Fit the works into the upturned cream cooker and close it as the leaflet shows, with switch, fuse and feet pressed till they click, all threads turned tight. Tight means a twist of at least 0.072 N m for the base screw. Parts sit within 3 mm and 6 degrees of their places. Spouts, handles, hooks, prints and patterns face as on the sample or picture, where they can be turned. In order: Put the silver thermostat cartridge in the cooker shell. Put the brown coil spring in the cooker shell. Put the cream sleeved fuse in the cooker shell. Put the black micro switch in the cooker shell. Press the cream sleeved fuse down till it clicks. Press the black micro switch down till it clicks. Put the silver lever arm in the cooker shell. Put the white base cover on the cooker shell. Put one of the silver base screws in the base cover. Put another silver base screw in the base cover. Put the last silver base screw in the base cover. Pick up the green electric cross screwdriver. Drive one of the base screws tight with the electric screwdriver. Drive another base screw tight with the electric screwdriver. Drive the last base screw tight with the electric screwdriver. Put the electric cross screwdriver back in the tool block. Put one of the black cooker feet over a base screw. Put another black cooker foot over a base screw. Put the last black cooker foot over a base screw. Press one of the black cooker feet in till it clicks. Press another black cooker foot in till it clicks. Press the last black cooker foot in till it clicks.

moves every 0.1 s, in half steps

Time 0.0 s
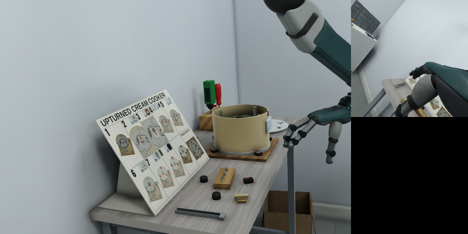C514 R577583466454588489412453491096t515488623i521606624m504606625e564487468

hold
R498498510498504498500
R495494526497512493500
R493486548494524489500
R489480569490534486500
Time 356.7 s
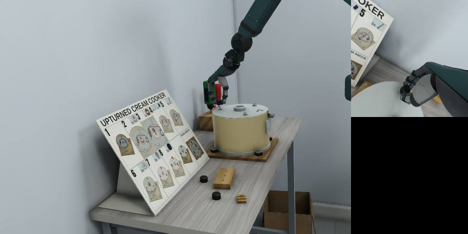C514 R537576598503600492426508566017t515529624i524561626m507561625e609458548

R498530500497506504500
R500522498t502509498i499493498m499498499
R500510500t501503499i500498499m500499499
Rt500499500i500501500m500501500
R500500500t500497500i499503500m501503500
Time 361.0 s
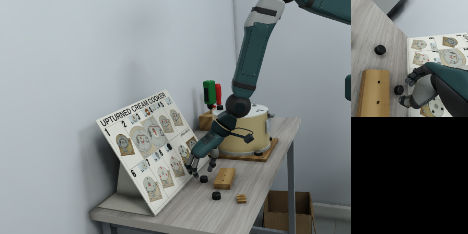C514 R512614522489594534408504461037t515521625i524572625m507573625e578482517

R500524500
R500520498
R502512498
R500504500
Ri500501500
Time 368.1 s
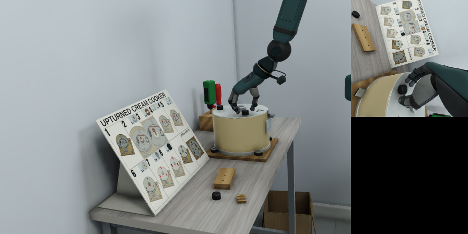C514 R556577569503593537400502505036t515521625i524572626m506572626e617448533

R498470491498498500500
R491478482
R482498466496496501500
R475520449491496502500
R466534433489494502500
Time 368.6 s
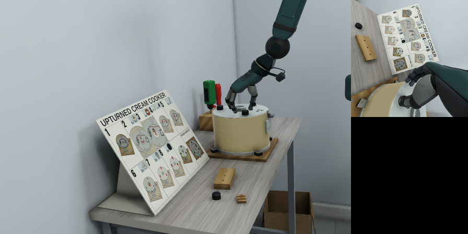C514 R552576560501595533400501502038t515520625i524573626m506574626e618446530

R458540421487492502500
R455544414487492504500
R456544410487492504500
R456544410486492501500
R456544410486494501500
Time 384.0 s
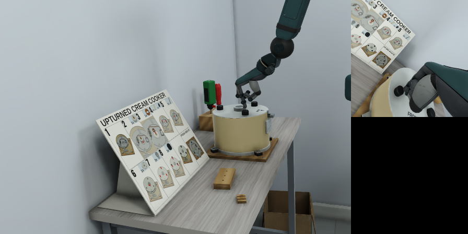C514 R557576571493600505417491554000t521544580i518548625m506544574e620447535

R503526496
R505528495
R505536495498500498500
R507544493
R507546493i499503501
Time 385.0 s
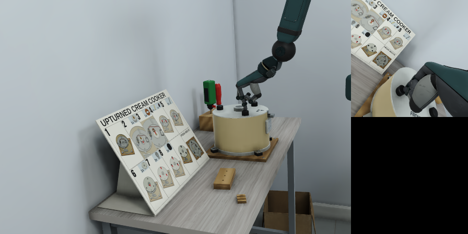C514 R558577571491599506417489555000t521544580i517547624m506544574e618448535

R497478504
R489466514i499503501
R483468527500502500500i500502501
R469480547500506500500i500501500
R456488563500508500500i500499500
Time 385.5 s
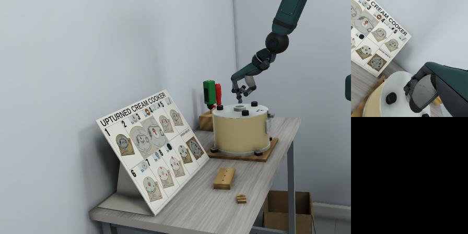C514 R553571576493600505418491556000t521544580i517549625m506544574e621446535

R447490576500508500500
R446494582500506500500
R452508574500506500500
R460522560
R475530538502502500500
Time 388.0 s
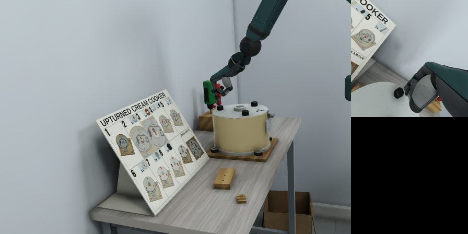C514 R538573598493600505422491562000t521544580i517551625m506544574e611456546

R502480500i500499500
R500494500i500499500
Ri501497499
hold
R502500498
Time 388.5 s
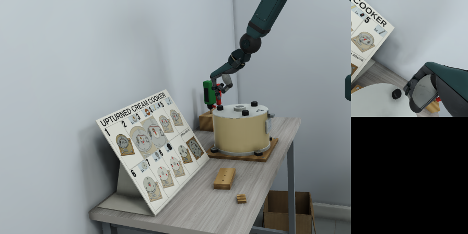C514 R538571598493600506422491562000t521544580i518548624m506544574e612455545

R511494494
R525484488498502498500i499500500
R540472481
R554462473498502498500
R567452468497504495500i500499500
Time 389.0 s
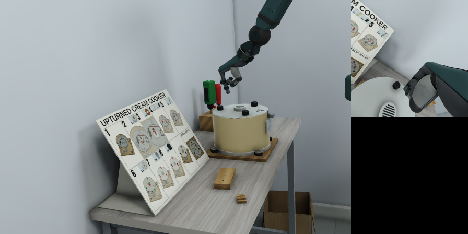C514 R548564593495600505423493563000t521544580i517548624m506544574e619449540

R576446463495504495500
R578446462495506495500i500500501
R576448463495506495500
R565454469495504495500
R551464477497502495500
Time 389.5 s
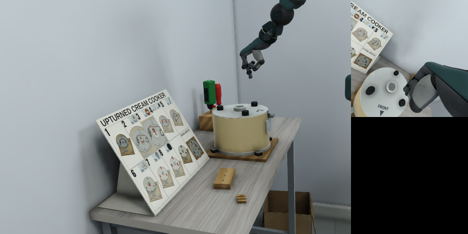C514 R567551584498600501426498567000t521544580i517547624m506544574e639439525

R535482484497502495500
R520496491
R509502498
hold
hold
hold
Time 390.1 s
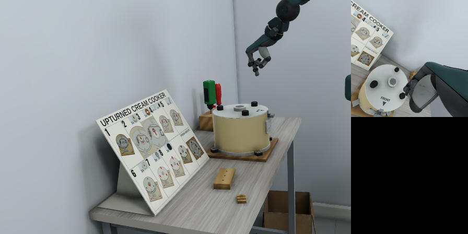C514 R571549582500600500426500567000t521544580i517547624m506544574e644438521

Rt499500502i499504501
Rt499498517i499518504m500501511
Rt497482538i497538504m499513533
Rt495454540i501550500m498543547
Rt495450526i503538498m499557538
Rt497461507i505526495m500542517
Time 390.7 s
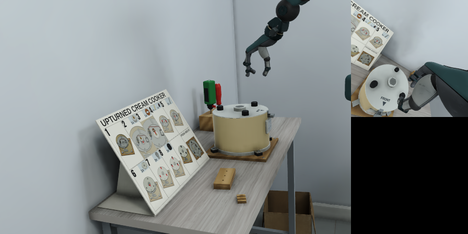C514 R571549582500600500426500567064t516507625i517592628m504580623e644438521

Rt499481498m500526502
Ri502508498
hold
hold
Rm500501500
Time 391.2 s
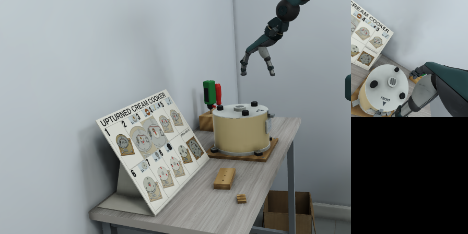C514 R571549582500600500426500567096t515488623i521605624m504606625e644438521

hold
hold
hold
hold
hold
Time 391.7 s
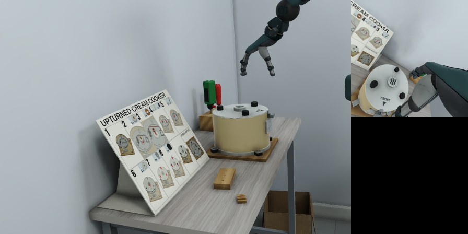C514 R571549582500600500426500567096t515488623i521606624m504606625e644438521

hold
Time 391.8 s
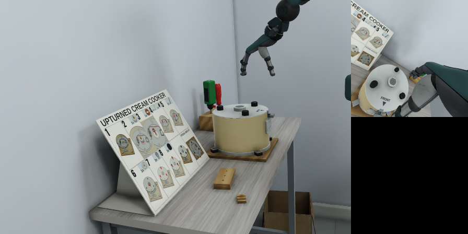C514 R571549582500600500426500567096t515488623i521606624m504606625e644438521

hold
hold
hold
hold
hold
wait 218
done
